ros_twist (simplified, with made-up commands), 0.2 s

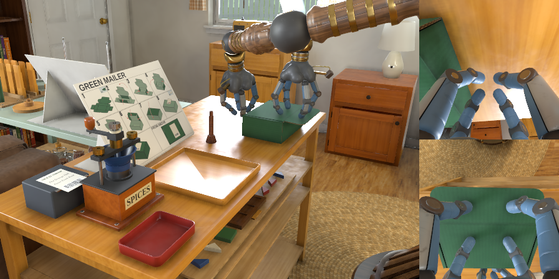R 589 -36 100, 2 0 -100, 72 70 1, 89, tips 0 -55 179, 55 1 179, 0 55 179, -55 0 179. L 807 -38 61, -1 -28 -96, 79 59 -18, 30, tips 0 25 178, 25 1 179, 0 -25 179, -24 0 178. Base. Camera 165 1340 537, 46 -81 -37, -87 -50 0

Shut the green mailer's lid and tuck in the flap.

right_twist: {linear: {x: -0.002, y: 0.002, z: -0.001}, angular: {x: 0.00, y: 0.00, z: 0.00}}
right_gripper: {position: 0.089}
right_thumb: {thumb_x: 0.000, thumb_y: 0.000, thumb_z: 0.000}
right_index: {index_x: 0.000, index_y: 0.000, index_z: 0.000}
right_middle: {middle_x: 0.000, middle_y: 0.000, middle_z: 0.000}
right_ring: {ring_x: 0.000, ring_y: 0.000, ring_z: 0.000}
left_twist: {linear: {x: 0.000, y: 0.002, z: 0.000}, angular: {x: 0.00, y: 0.00, z: 0.00}}
left_gripper: {position: 0.033}
left_thumb: {thumb_x: 0.000, thumb_y: 0.015, thumb_z: 0.003}
left_index: {index_x: 0.018, index_y: -0.008, index_z: 0.001}
left_middle: {middle_x: 0.000, middle_y: -0.014, middle_z: -0.001}
left_ring: {ring_x: -0.018, ring_y: 0.000, ring_z: -0.001}
cmd_vel: {linear: {x: 0.000, y: 0.000}, angular: {z: 0.00}}
